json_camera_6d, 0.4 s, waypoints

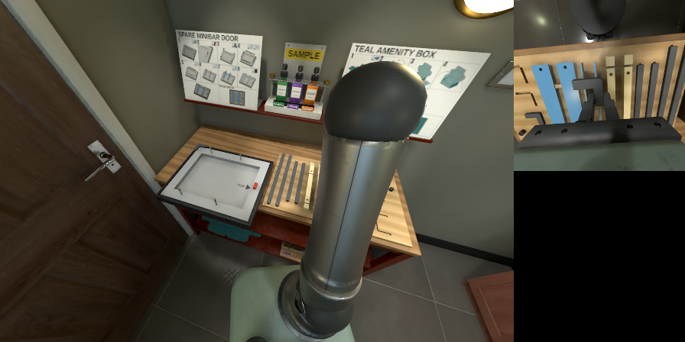R 301 74 694, 0 65 76, -95 -23 20, 16. Base. Camera 697, 0 -66 -75
{"arm": {"position": [0.301, 0.074, 0.694], "rotation": [-0.306, 0.720, -0.623, -0.952, -0.229, 0.202], "gripper": 0.016}, "base": [0.000, 0.000, 0.000]}

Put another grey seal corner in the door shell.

{"arm": {"position": [0.149, 0.064, 0.702], "rotation": [-0.304, 0.720, -0.624, -0.953, -0.230, 0.199], "gripper": 0.000}, "base": [0.000, 0.000, 0.000]}
